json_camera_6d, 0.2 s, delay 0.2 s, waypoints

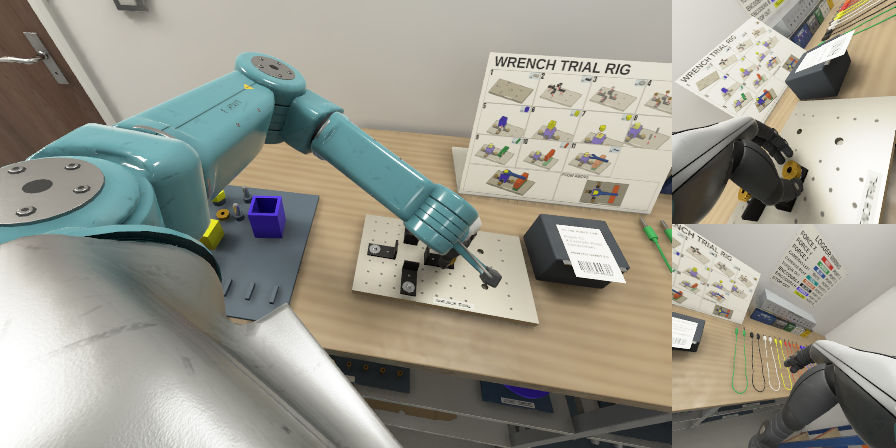R 548 96 146, 0 64 77, 77 -49 41, 96, tips 15 -12 123, 21 106 124, 4 106 125. L 215 58 574, 4 62 78, -64 62 -45, 32, tips 15 -24 124, 24 -70 125, 6 -71 125. Base. Head 50 50. Camera 517, 0 -65 -76
{"right": {"position": [0.548, 0.096, 0.146], "rotation": [-0.644, -0.587, 0.491, 0.765, -0.494, 0.413], "gripper": 0.096, "thumb": [0.015, -0.012, 0.123], "index": [0.021, 0.106, 0.124], "middle": [0.004, 0.106, 0.125]}, "left": {"position": [0.215, 0.058, 0.574], "rotation": [0.766, 0.485, -0.422, -0.642, 0.618, -0.454], "gripper": 0.032, "thumb": [0.015, -0.024, 0.124], "index": [0.024, -0.070, 0.125], "middle": [0.006, -0.071, 0.125]}, "base": [0.000, 0.000, 0.000], "head": [0.868, 0.867]}

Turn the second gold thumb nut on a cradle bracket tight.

{"right": {"position": [0.547, 0.096, 0.146], "rotation": [-0.647, -0.583, 0.491, 0.763, -0.495, 0.416], "gripper": 0.096, "thumb": [0.015, -0.012, 0.123], "index": [0.021, 0.106, 0.124], "middle": [0.004, 0.106, 0.125]}, "left": {"position": [0.215, 0.060, 0.576], "rotation": [0.827, 0.428, -0.365, -0.562, 0.660, -0.499], "gripper": 0.032, "thumb": [0.015, -0.024, 0.124], "index": [0.024, -0.070, 0.125], "middle": [0.006, -0.071, 0.125]}, "base": [0.000, 0.000, 0.000], "head": [0.866, 0.866]}
